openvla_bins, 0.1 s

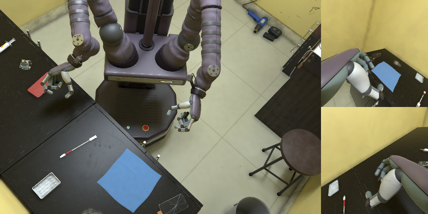R -429 -45 1256, -12 98 18, -99 -11 -6, 32, tips 16 5 131, 15 70 123, 6 35 80, -9 32 70, -23 31 63. L 45 63 1233, -82 52 26, -39 -82 41, 32, tips 16 -6 131, 15 -70 123, 7 -35 80, -9 -32 70, -22 -31 63. Camera 1282, 16 -47 -87

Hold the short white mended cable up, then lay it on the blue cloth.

137 137 128 132 136 139 52 127 132 129 128 128 128 128 128 128 128 128 128 128 128 128 123 134 128 122 137 133 52 127 124 129 128 128 128 128 128 128 128 128 128 128 128 128
